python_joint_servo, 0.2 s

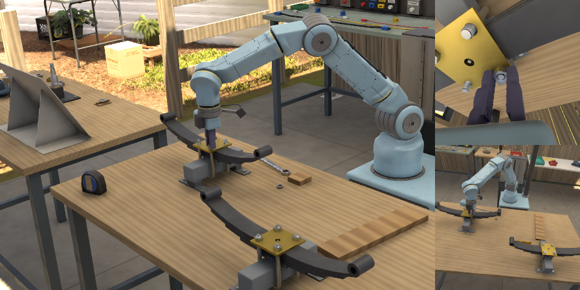R joints 17 38 -18 78 -9 77 -43, 580 -271 129, 0 0 -100, 27 96 0, 16. Torso joints 474. Camera 1645 1115 824, -57 -73 -37, -77 64 -7
arm.servo_j([0.293, 0.670, -0.321, 1.361, -0.164, 1.348, -0.746])
arm.gripper.move(0.016)
torso.move(0.474)

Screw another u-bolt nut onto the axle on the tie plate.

arm.servo_j([0.218, 0.698, -0.457, 1.346, -0.078, 1.377, -0.334])
arm.gripper.move(0.006)
